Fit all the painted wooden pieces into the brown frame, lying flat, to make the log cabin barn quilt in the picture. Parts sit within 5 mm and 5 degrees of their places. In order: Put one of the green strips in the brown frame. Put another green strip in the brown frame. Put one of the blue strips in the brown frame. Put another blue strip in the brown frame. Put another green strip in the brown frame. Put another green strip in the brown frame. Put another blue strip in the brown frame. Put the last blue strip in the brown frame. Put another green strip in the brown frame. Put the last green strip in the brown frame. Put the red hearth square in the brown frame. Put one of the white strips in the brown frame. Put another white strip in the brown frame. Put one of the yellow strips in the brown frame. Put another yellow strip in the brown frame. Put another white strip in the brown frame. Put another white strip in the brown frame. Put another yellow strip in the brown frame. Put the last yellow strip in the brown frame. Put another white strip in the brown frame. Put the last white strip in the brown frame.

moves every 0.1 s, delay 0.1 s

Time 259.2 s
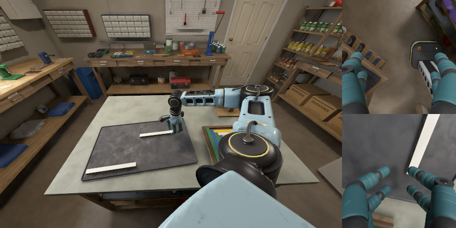C542 R505635359497600499460499592027t519478632i519522631m481521631r481478631e575561330 L370579208500600500568500573112t519566631i519434631m481434631r481566631e402556146 E453542

R433507507501520498500
R451516505501515498500
R471523502
R489521501501504500500
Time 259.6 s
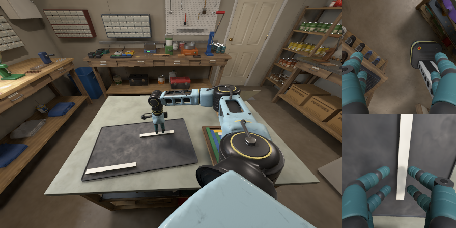C542 R484637361500600500481500598027t519478632i519522631m481521631r481478631e555565338 L371579208500600500568500573112t519566631i519434631m481434631r481566631e403556146 E453542

R498513500
hold
hold
hold
